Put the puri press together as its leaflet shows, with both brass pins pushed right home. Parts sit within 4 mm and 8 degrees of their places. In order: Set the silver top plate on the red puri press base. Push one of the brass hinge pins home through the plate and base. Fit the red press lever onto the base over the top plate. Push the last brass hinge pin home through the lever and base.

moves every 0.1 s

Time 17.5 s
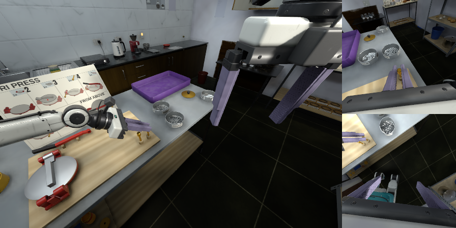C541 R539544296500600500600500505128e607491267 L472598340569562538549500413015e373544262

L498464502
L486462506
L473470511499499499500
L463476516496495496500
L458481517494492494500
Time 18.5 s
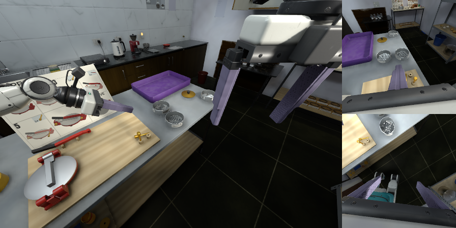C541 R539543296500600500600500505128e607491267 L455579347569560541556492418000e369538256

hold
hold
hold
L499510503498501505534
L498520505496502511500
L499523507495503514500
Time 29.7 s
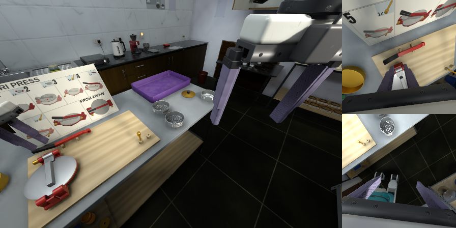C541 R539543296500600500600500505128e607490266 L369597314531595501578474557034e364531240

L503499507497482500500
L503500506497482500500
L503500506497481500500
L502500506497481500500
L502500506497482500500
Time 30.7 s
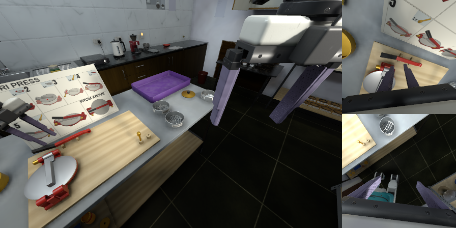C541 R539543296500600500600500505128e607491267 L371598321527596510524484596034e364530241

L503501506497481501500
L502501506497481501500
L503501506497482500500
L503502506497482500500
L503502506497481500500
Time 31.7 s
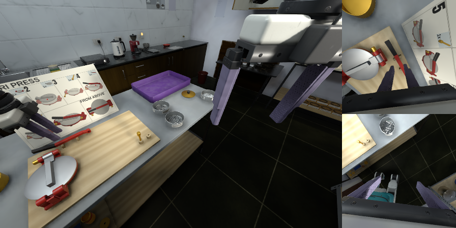C541 R539543296500600500600500505128e607491267 L374600328517598513456496590034e365530245

L503505506497482500500
L503506506497483500500
L502511504498488500500
L501514503499493500500
L501510502
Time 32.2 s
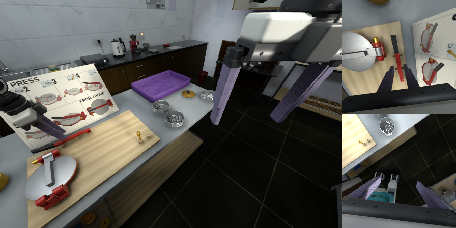C541 R539543296500600500600500505128e607490266 L376604331513598512431500573034e367528248

L500504500500499500500
hold
L500500500
hold
hold
L500506500
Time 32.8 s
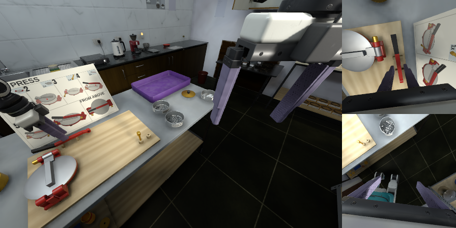C541 R539543296500600500600500505128e607490266 L376605331513598512430500572034e367529248

L500512500500500501500
L500513500
L500511500
L499506500
hold
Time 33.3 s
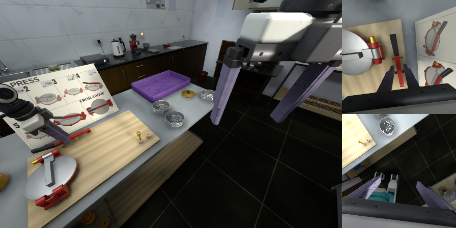C541 R539543296500600500600500505128e607490266 L376611331512598512430500572034e367530249

hold
L500500500499500500466
hold
hold
hold
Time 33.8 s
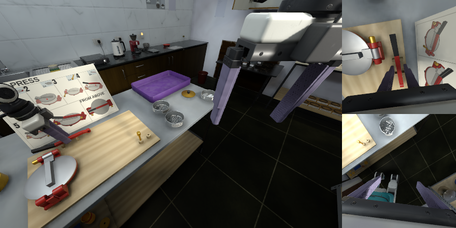C541 R539543296500600500600500505128e607490266 L376611331512599512431500572024e367530250

hold
hold
hold
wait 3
L502488495500504500500
L504477489500508500500
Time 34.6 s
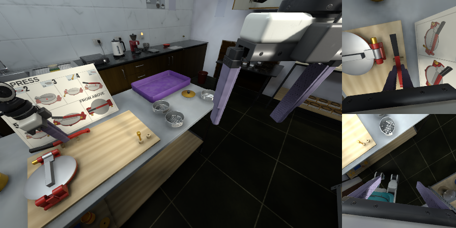C541 R539543296500600500600500505128e607490266 L376608329513599511433500575016e367530248

L505477486501513500500
L506485485500518500500
L506491485500519499500
L506492485500519499500
L506493484500519500500
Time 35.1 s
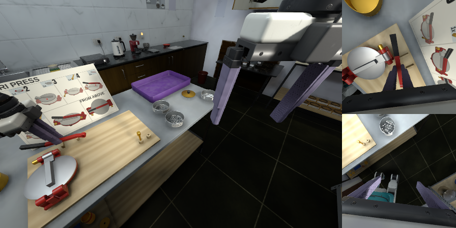C541 R539543296500600500600500505128e607490266 L379601321516598507462500592016e364530242

L506493484499519500500e498498493
L506493485499520500500e499496495
L506494485500520500500
L505495484500519500500
L506494484500519500500
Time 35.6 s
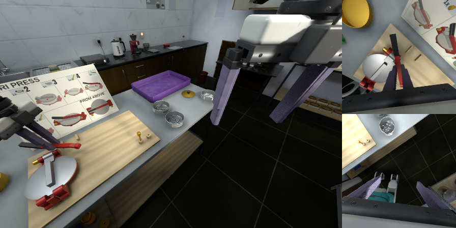C541 R539543296500600500600500505128e607491267 L383598313517598500498500600016e363530238

L506494484500519500500
L506494484500519500500
L506495484499519500500
L506495484499519500500
L506495484500519500500
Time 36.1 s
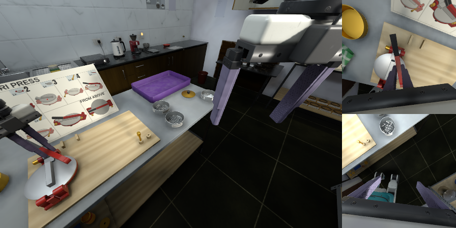C541 R539543296500600500600500505128e607491266 L386595304516598494535500594016e362531234

L506495484500519500500
L505496483500519500500
L506497484500519500500
L506498483499518500500
L506499483499517500500
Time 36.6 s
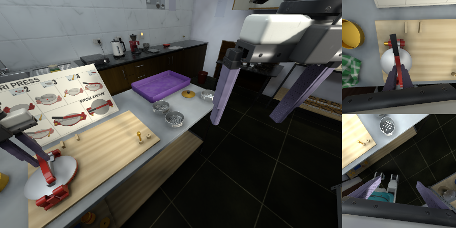C541 R539543296500600500600500505128e607491267 L389594296513599489563500578016e362533230

L506504484500513500500
L505509487500508500500
L502507492499504499500
L501503498
L500500500500500500500
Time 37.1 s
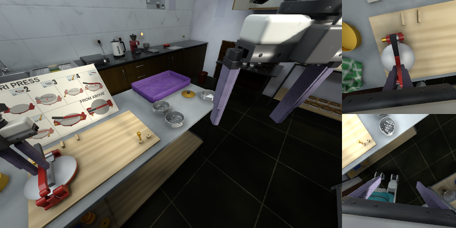C541 R539543296500600500600500505128e607491266 L391597290512598487573500568016e361534227

hold
L500499500
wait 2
L500501499
L500502499
L500505500
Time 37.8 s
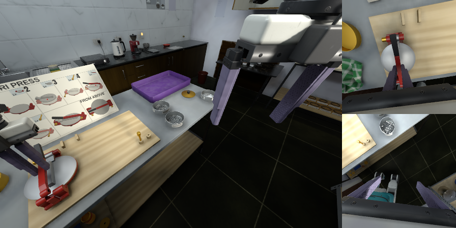C541 R539543296500600500600500505128e607491266 L391597290512598487573500568016e361535227

L500508500
hold
hold
L500499500
hold
L500500500
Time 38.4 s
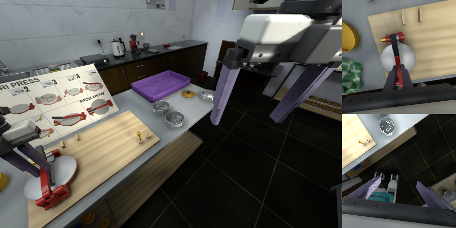C541 R539543296500600500600500505128e607491266 L391600290512598487573500568016e361535227

L500504500
L500508500
L500508500
L500507500500500500514
hold
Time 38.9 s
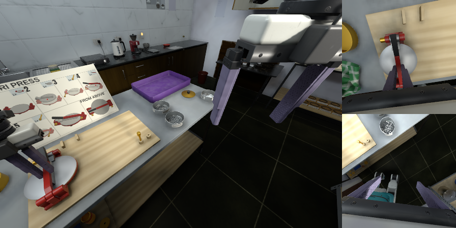C541 R539543296500600500600500505128e607491267 L391603290512598487573500568016e361535227

hold
hold
hold
hold
L506487504500500500510
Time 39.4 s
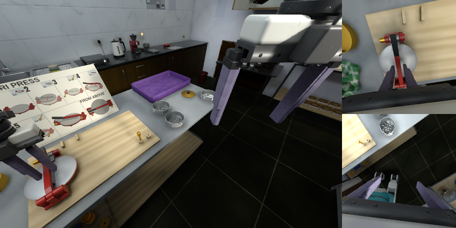C541 R539543296500600500600500505128e607491267 L391603290512598487573500568039e361535227

L514475509498499498500
L527477518495498494500e506482531
L537486525491496489500
L540491527489495487500
L540494526489495486500
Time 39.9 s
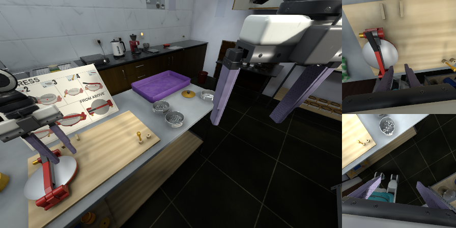C541 R539543296500600500600500505128e607491266 L408594301529592475569498572040e365528244

L540494526489495485500
L539495525489495485500
L539496525489495486500e523503540
L540496526489495486500e526506539
L540497526489494486500e527512536
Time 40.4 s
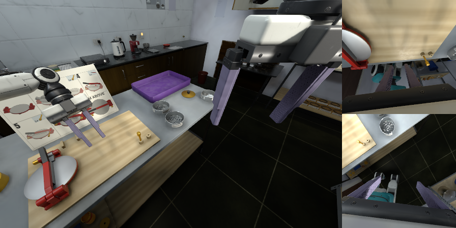C541 R539543296500600501600500505128e607491267 L428591314553576461562497578040e378528268

L540497525489494486500e529517535
L540498525489495486500
L540498525490495486500e535529529
L541500525490495487500e538536525
L540502523491495489500e541536522
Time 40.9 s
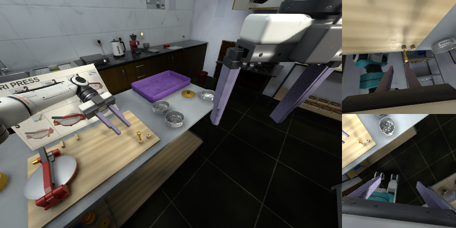C541 R539543296500600500600500505128e607491266 L450590328573550454554499584040e397542286

L532506514494497493500e531526512
L521509505498498497500e514516505
L511507501
L504503501
hold
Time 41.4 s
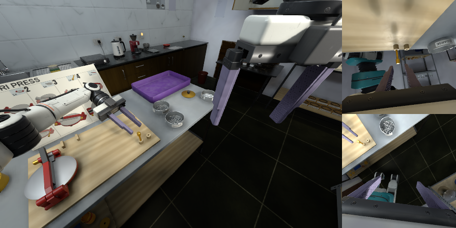C541 R539543296500600500600500505128e607491267 L460593332578542454551500586040e405551289

hold
hold
L504506497
L508511494
L509512494
L507510496
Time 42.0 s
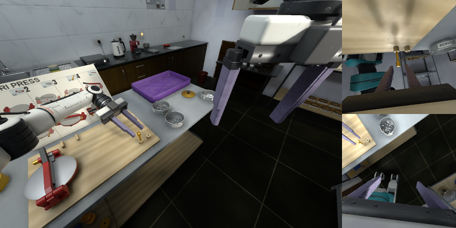C541 R539543296500600500600500505128e607491267 L463597330578543454551500586040e404553288

L504506498
hold
hold
L500500500500500500460
hold
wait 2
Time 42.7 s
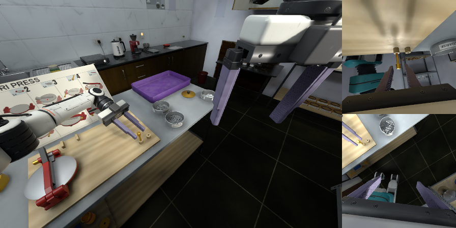C541 R539543296500600500600500505128e607491267 L464598330578543454551500586032e404553288

hold
hold
hold
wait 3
L500481500
L497464501
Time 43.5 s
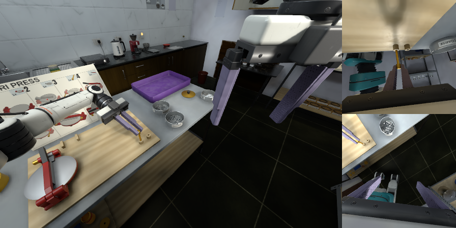C541 R539543296500600500600500505128e607491266 L464595330578542454551500586015e403552288

L484462506501500500500
L471470509502501499500
L460477506506502498500
L457482499511504498500e485484493
L460486491515505498500
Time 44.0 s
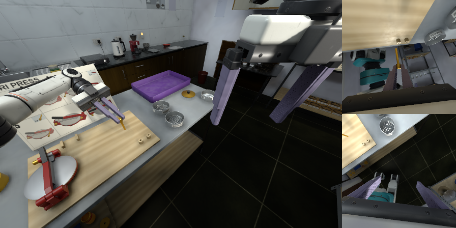C541 R539543296500600500600500505128e607491267 L446579332577547457554488583015e398543287

L467490484517506498500
L471494480517507498500
L473495478517507498500
L476497476517507498500
L477498473517508499500
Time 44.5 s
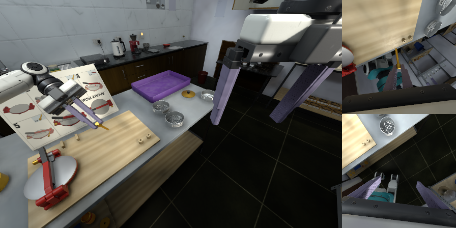C541 R539543296500600500600500505128e607491267 L431576320574558465563461567015e379540270

L478500471517508499500
L480501471517508499500
L481502470516509499500
L482504470516509500500
L483505469516509500500
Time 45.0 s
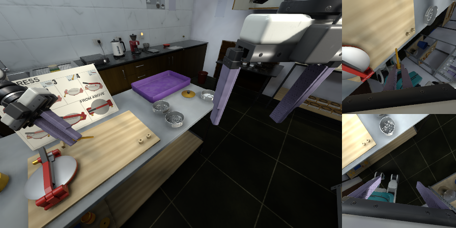C541 R539543296500600500600500505128e607491266 L420577303569567474571443540015e366539249

L484505469516510500500
L484506470516510500500
L484507471516510501500
L484508472515510501500
L484508472515510501500
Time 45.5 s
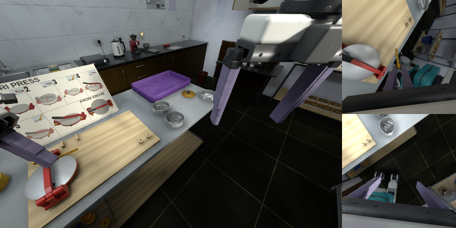C541 R539543296500600500600500505128e607491267 L412581287564575483577436507015e361537226

L484509473515511502500
L484509474515511503500
L484510475515511503500
L484511475515511502500e506498461
L483511476515511503500e508501463
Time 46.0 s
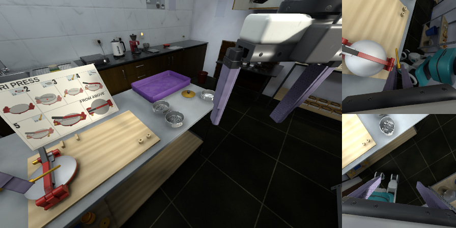C541 R539543296500600500600500505128e607490267 L403587273558581494577443473015e363534204

L482511478515511504500
L482512479514512504500
L482513480514512504500
L481513481514512504500
L480514482513512505500
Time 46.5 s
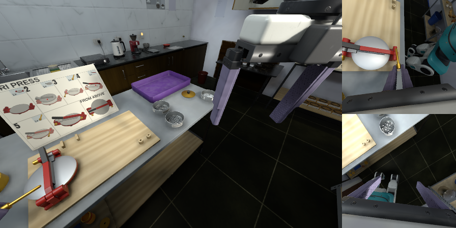C541 R539543296500600500600500505128e607491267 L393594261551586505572460443015e370535185

L477520481513512506500
L477525481512510505500
L485526488507507503500e508506486
L494523497503503502500e501505497
L499514501501501501500e499502500
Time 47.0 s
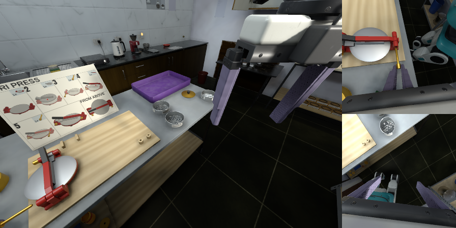C541 R539543296500600500600500505128e607491267 L385606255547587511565474429015e375537176

L500505500e500501500
L500501500
hold
hold
L502500501
L504500502500501500500
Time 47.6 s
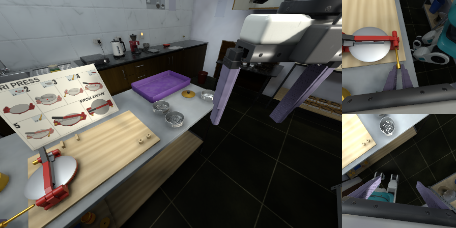C541 R539543296500600500600500505128e607491267 L386607256547588511565474429015e375537176

L507500505
L508500507
L506499505
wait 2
L500500500
L501500501
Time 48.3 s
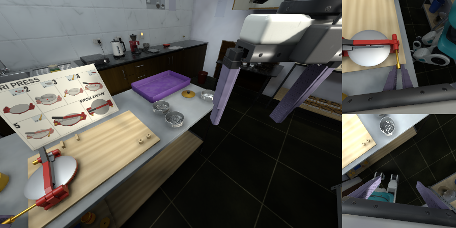C541 R539543296500600500600500505128e607491267 L388607258547588511565474428015e374537178

L508500508
L516500515
L519500517
L518500516
L513499512
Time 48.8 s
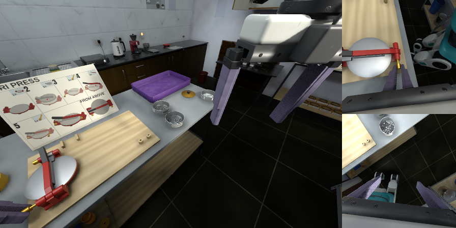C541 R539543296500600500600500505128e607491266 L396607265547588511565474429015e370537183

L509499508501500500511
L505500504
hold
L501499501500500499500
L501500501
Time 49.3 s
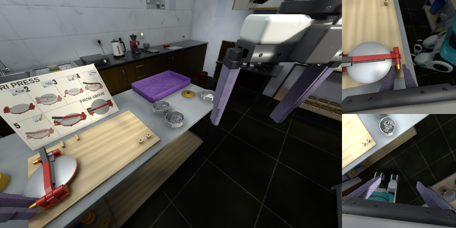C541 R539543296500600500600500505128e607491267 L398607267547588511565474428026e370537185

hold
hold
hold
L495486499500500500540
L490471497500500500540e503503494
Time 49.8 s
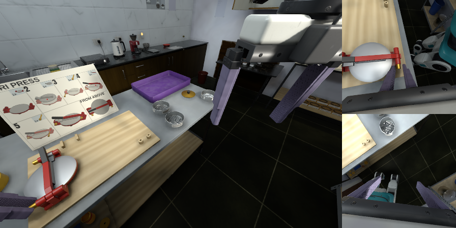C541 R539543296500600500600500505128e607491266 L397603266547588511565474428026e370537185

L491462493500500500540e504504491
L493462491500500500539e504502491
L495468492e502501496
L497477494
L499488497
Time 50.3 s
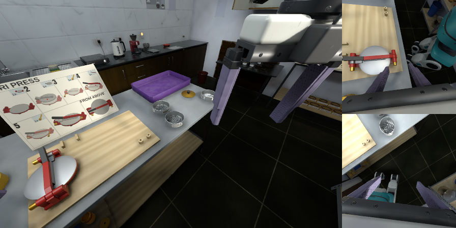C541 R539543296500600500600500505128e607491267 L394586263547588511565474428070e372538181

L499495499
hold
hold
hold
hold
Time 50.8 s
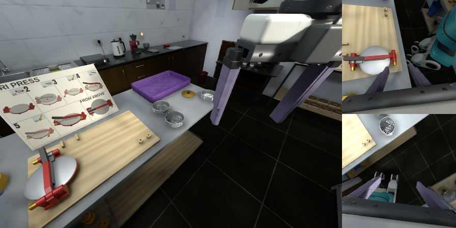C541 R539543296500600500600500505128e607491267 L394585263547588511565474428070e372538182

hold
hold
hold
hold
hold
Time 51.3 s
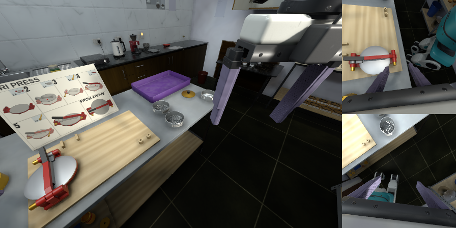C541 R539543296500600500600500505128e607491267 L394586263547588511565474428070e372538182

done
